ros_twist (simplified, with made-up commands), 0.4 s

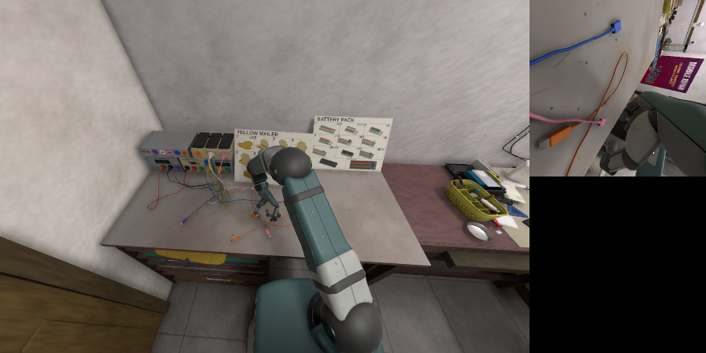R 404 192 55, -72 30 -63, -24 -95 -18, 26, tips 17 19 107, 17 75 107, 6 44 74. Base. Camera 19 176 757, 68 3 -74, 4 -100 0

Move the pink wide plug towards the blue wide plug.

twist: {linear: {x: -0.047, y: -0.042, z: -0.034}, angular: {x: -0.46, y: 0.10, z: -0.27}}
gripper: {position: 0.026}
thumb: {thumb_x: 0.000, thumb_y: 0.000, thumb_z: 0.000}
index: {index_x: 0.000, index_y: 0.000, index_z: 0.000}
middle: {middle_x: 0.000, middle_y: 0.000, middle_z: 0.000}
cmd_vel: {linear: {x: 0.000, y: 0.000}, angular: {z: 0.000}}
